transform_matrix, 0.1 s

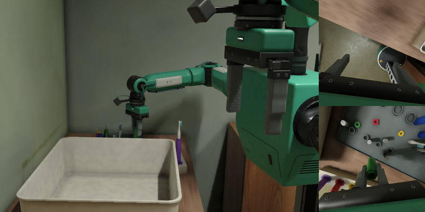R 405 -567 122, 0 0 -100, 41 -91 0, 22. L 432 488 474, 0 0 -100, 0 -100 0, 110. Base. Camera 685 968 606, -23 -95 -23, -97 23 2
right matrix: 0.910 0.414 -0.003 0.405 0.414 -0.910 -0.004 -0.567 -0.004 0.002 -1.000 0.122; gripper: 0.022
left matrix: 1.000 0.001 -0.003 0.432 0.001 -1.000 -0.001 0.488 -0.003 0.001 -1.000 0.474; gripper: 0.110
base: 0.000 0.000 0.000

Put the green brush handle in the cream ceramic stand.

right matrix: 0.910 0.414 -0.006 0.352 0.414 -0.910 0.001 -0.570 -0.005 -0.003 -1.000 0.119; gripper: 0.017
left matrix: 1.000 0.001 -0.001 0.431 0.001 -1.000 -0.001 0.488 -0.001 0.001 -1.000 0.474
